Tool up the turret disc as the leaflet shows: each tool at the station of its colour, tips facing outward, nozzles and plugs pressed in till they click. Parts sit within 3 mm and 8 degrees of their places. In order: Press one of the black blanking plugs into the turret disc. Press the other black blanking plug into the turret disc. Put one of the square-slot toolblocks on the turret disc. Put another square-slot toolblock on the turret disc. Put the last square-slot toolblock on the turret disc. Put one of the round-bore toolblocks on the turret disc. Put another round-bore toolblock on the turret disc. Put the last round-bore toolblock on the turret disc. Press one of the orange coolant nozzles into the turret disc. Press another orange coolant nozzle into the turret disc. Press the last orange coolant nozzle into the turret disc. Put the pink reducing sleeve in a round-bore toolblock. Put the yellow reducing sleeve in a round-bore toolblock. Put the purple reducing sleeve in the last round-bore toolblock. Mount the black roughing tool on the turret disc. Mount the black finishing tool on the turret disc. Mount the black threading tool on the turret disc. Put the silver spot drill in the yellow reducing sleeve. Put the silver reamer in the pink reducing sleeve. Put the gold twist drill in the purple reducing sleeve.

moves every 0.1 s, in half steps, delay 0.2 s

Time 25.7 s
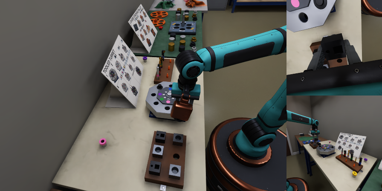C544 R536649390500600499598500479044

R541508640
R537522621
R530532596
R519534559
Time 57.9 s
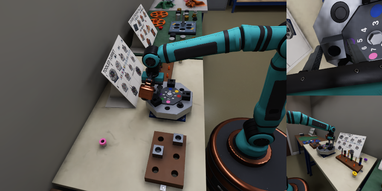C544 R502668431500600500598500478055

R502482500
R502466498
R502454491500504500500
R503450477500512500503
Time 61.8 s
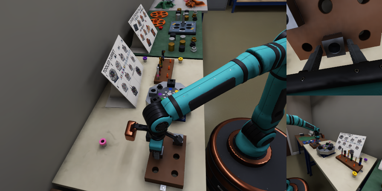C544 R504678348500600500478500402058

hold
hold
R502496502
R502480502
R502462502
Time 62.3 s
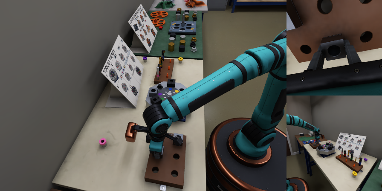C544 R504679348500600500478500402044

R502438502
R504426509
R512422536
R520426573
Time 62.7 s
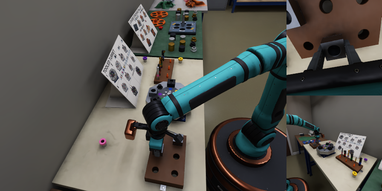C544 R504673348500600500478500402044

R530430610
R536440633
R541446647
R542452653
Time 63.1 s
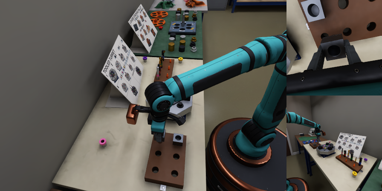C544 R507661361500600500478500402044

R544462652
R543472648
R537484629
R529498602
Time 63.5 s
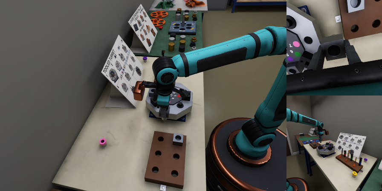C544 R514654387500600499478499402044

R518512564
R509520533
R505516511
hold
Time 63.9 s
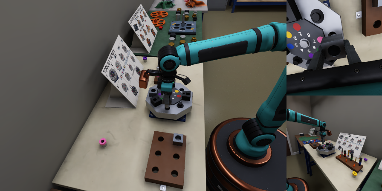C544 R519655404500600500478500402044

R502498500
hold
hold
hold
hold
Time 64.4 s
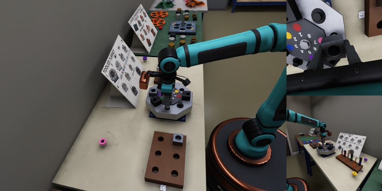C544 R519657404500600500478500402044

R502500502
R504504501
R504508499
R504508499
R502508500
R502510500
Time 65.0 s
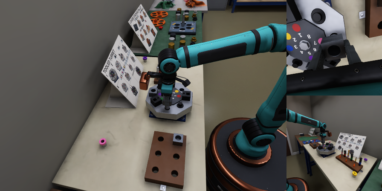C544 R519658404500600500478500402044

R502510500
R502508500
R502508502
R502508502
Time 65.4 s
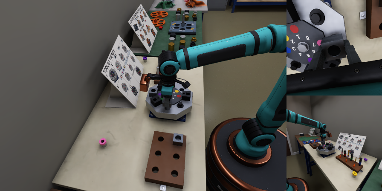C544 R519661404500600500478500402044

R502508502
R502508500
R502508500
R502510500
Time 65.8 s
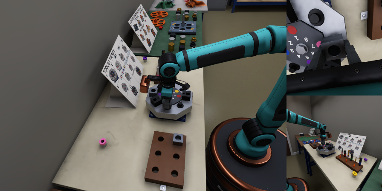C544 R519663404500600500478500402044

R502508502
R502508502
R502508500
R502508500
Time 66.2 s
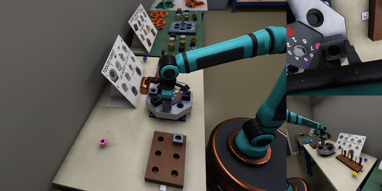C544 R519666404500600500478500402044

hold
hold
hold
R502498502500500502514
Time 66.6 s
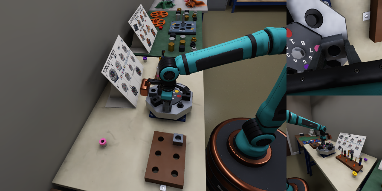C544 R519668404500600500478500402044

R502498502500500502511
hold
hold
R500498500
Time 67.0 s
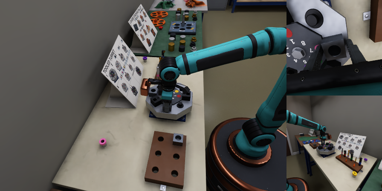C544 R519668405499600500478500402055

R502484500
R502468498
R504454491
R505450478500500500503
R512460444
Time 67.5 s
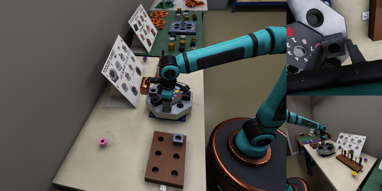C544 R519665404499600500478500402055

R518472408
R526490377
R527504365
R529520362
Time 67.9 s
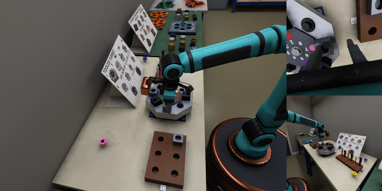C544 R521658393500600501478500402058

R528532369
R523546392
R519552418
R510548453
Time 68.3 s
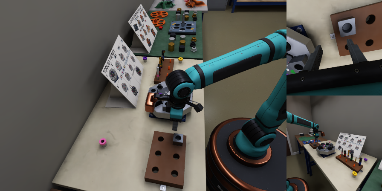C544 R525662370500600501478501402058

R507536478
R505520495
hold
R502500502
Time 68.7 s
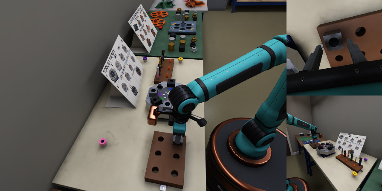C544 R527671361500600501478501402058

hold
hold
R500512502
R500524502
R500536502
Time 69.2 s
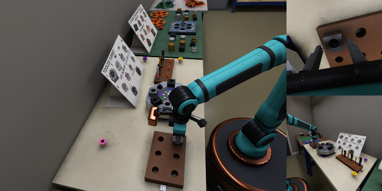C544 R527671361500600500478500402058

R502538502
R502528502
R502516502500500500474
R504506501
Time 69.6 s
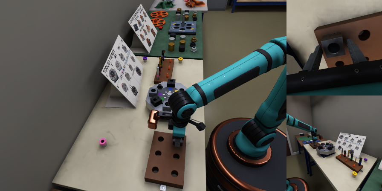C544 R527678361500600500478500402058

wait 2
R502498502
R502484502
R502466502
R502438502
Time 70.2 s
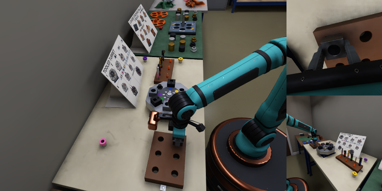C544 R527679362500600500478500402044

R504418509500502500500
R508402535500510500500
R515402568500520500500
R522408602500530500500
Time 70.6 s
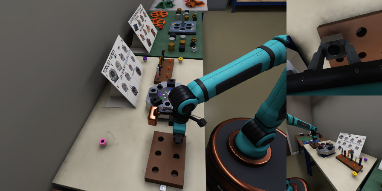C544 R527669362500600500478500403044

R527420621500536500500
R527432634500540500500
R530442641501540502500
R531452647503542501500
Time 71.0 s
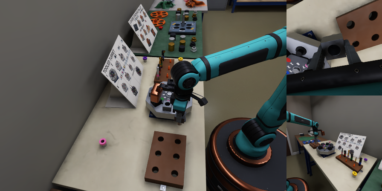C544 R531654380500600500460500408044

R533460648503542501500
R533472649502544499500
R533480650502544499500
R531498649502544499500
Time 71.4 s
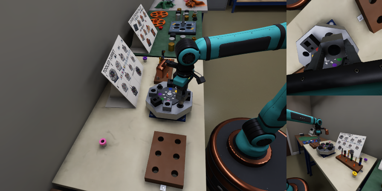C544 R536647405500600500438500421044

R530514641503540500500
R524538614503532500500
R519552582502524501500
R510552544
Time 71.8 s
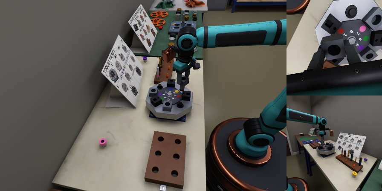C544 R541647430500600500420500440044

R507540519500506500500
R504522505
R502508501
hold
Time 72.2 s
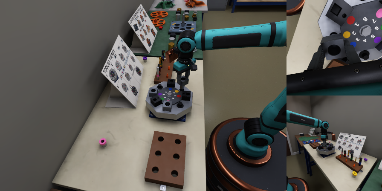C544 R543656438500600500416500446044

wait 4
R501496498
hold
R502496497
hold
hold
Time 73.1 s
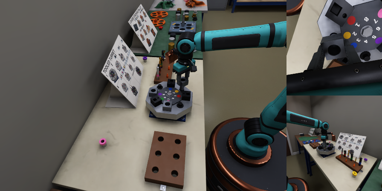C544 R543657438500600500416500446044

hold
R500496500
R502500501
R502504501
R502506501
R502508501
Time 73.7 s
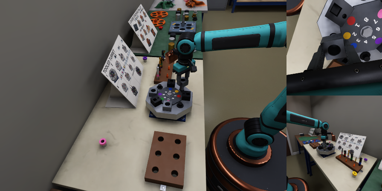C544 R543657438500600500416500446044

R502508501
R503508499
R501508498
R501508498
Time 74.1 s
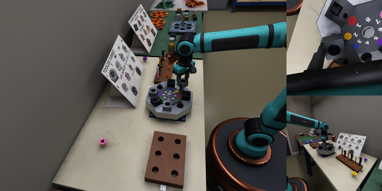C544 R543660439500600500416500446044

R501508498
R501508498
R501508498
R503508499
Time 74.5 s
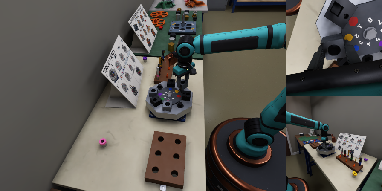C544 R543662439500600500416500446044

R503508499
R501508498
R501506498
R501508498
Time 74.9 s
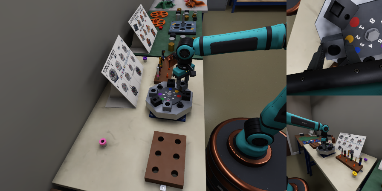C544 R543665439500600500416500446044

R501508498
R501508498
hold
hold
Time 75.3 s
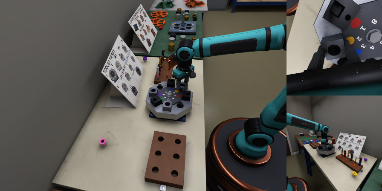C544 R543667439500600500416500446044

hold
R503498499500500500514
R503498499500500500511
hold
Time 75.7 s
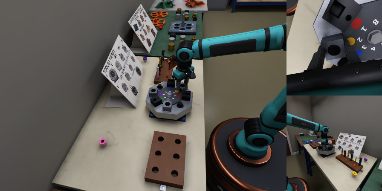C544 R543668439500600500416500446044

hold
R501496498
R501484498
R502468501500502500500
R502456508500506500500
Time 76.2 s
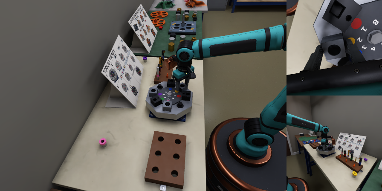C544 R543667438500600500416500446055

R500454522500516500475
R496462552502538501500
R495474583500562500500
R494486614500582500500
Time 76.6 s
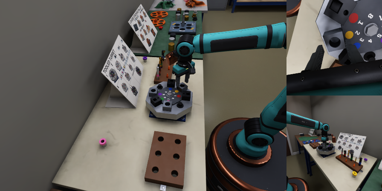C544 R543660441500600500413500452040

R495496631500596500500
R493504640502604500500
R494510644502606500500
R494514645502606500500
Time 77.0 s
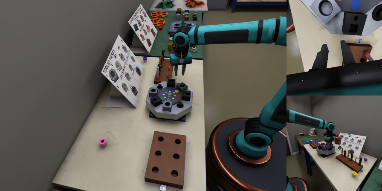C544 R541658460500600499400500500030

R493518646502606500500
R493520647502606499500
R493522645502606499500
R492526644501606499500
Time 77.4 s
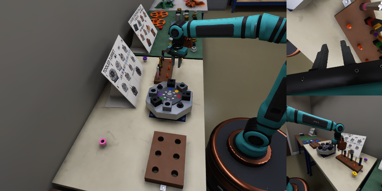C544 R540661489500600500426500567030

R493530643501606498500
R494532634502600501500
R495532621502590501500
R495530599502572500500
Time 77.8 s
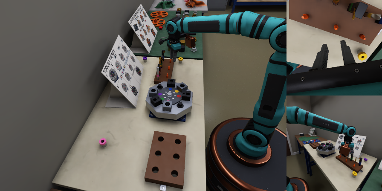C544 R538666512500600500474500596030

R496532576500556500500
R499530546500536500500
R501526522502518500500
R501516506502506500500
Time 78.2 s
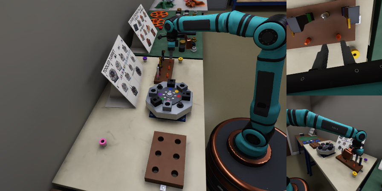C544 R537672529500600500517500599030

hold
hold
hold
hold
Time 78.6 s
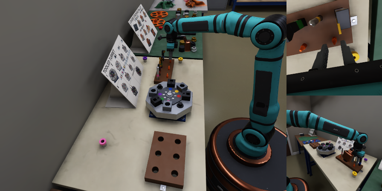C544 R537675531500600500522500598030

hold
R502496498
R501494496
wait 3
R500512500
R500528502
R500544502
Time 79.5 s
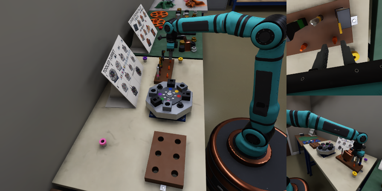C544 R537675531500600500522500598030

R502546500
R502536498
R502522498500500500470
hold
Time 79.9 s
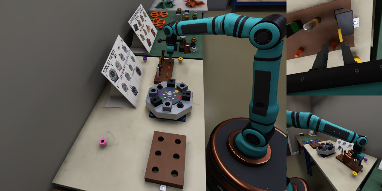C544 R537681531500600500522500598030

hold
hold
hold
hold
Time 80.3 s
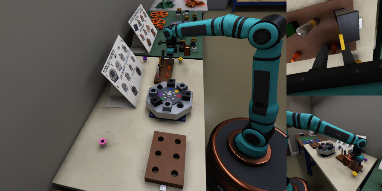C544 R537685531500600500522500598030

hold
hold
R502494498
R502482498
R502468491
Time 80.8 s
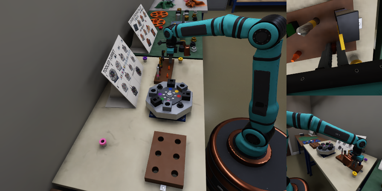C544 R537685531500600500522500598012

R503456469500496500500
R504450438500492500500
R506444398500486500500
R509442372500482500500
